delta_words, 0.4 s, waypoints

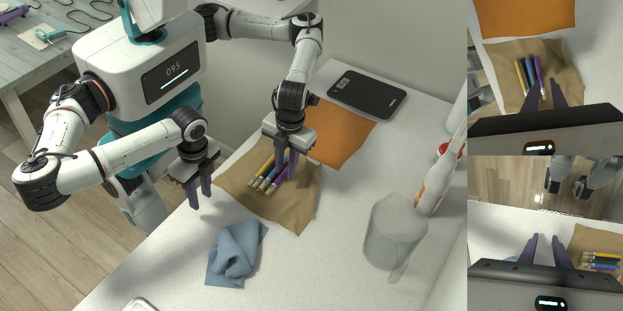R -107 864 649, 0 100 0, 61 0 80, 37. L 115 872 742, 0 100 0, 79 0 -61, 26. Base. Camera 1837, -2 74 68, 100 3 0

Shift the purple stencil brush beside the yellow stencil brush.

R right 0 tipaway 0 L down 2 tipaway 0 B500500500
